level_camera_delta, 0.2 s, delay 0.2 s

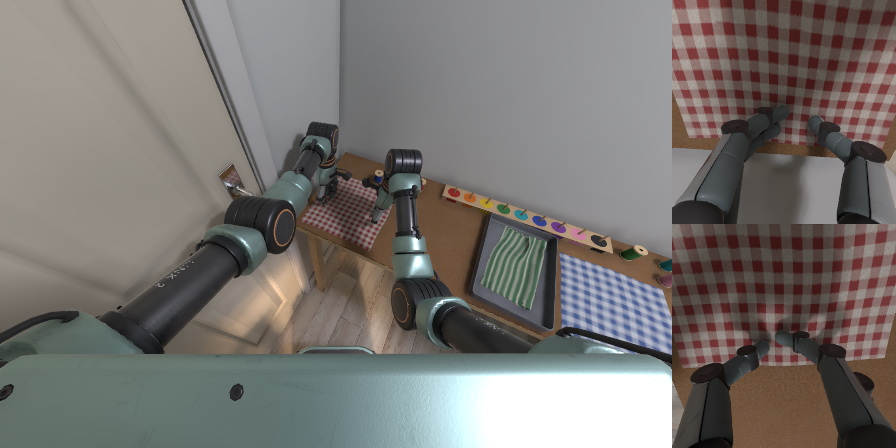R 138 599 439, -10 99 8, 45 -3 89, 23, tips 0 -25 144, 12 -1 144, -12 32 146. L -26 599 524, 4 100 1, -45 2 -89, 25, tips 0 36 145, 12 -2 147, -12 -11 147. Base. Head 0 56. Camera 616, 0 83 56, 100 0 0

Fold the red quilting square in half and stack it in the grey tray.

R499503500500500500489t500504499i500497499m500492499 L500504500501500500484t500490498i500505497m500507497 B500500500
